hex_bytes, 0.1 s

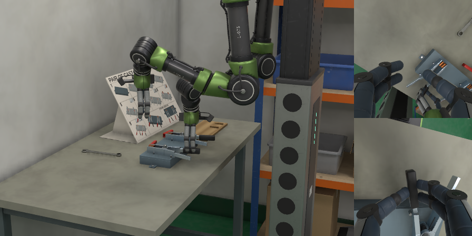R 53 693 1983, -1 97 -24, -16 -24 -96, 9, tips 0 -13 144, 12 13 146, -12 13 145. L -120 524 1879, 0 100 0, -17 0 98, 32, tips 0 25 145, 12 -24 147, -12 -24 147. Base. Camera 1549, 0 28 96, 100 0 0

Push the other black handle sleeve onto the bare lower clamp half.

800800800800800800FFF80078083380085A82680085A826800800800800800800BE8800800800800800800800800800800800800
